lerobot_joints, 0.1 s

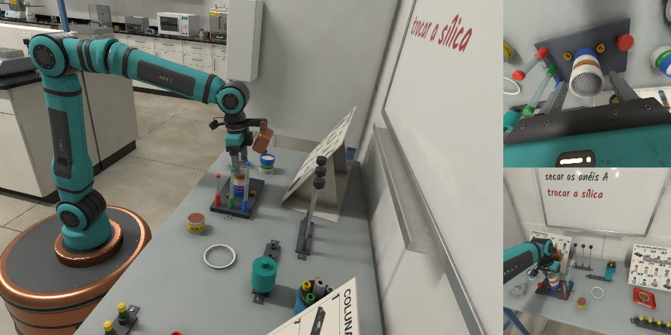R joints 0 1 101 -1 69 4, 699 0 122, 15 -1 -99, 7 100 0, 78. Camera 855 -831 588, -12 87 -49, 98 18 7
{"j1.pos": -0.2, "j2.pos": 1.1, "j3.pos": 100.7, "j4.pos": -0.5, "j5.pos": 69.4, "j6.pos": 4.3, "grip.pos": 71}

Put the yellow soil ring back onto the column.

{"j1.pos": -0.2, "j2.pos": 1.0, "j3.pos": 99.7, "j4.pos": -0.5, "j5.pos": 70.4, "j6.pos": 4.3, "grip.pos": 71}
